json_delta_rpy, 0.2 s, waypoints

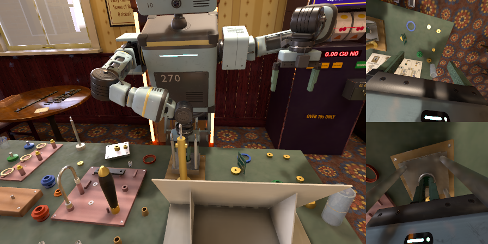R 388 45 826, 0 0 -100, 1 100 0, 10. L 347 420 1113, 1 0 -100, 0 100 0, 110. Base. Camera 1042 137 1346, -87 -13 -47, -12 99 -5

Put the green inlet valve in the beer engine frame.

{"right": {"position": {"x": 0.0, "y": 0.0, "z": -0.9}, "rotation": {"roll": 0.1, "pitch": 0.1, "yaw": 0.0}, "grip": 0.22}, "left": {"position": {"x": 0.2, "y": 0.0, "z": 0.0}}, "base": {"forward": 0.1, "left": 0.0, "turn_left": 0.0}}
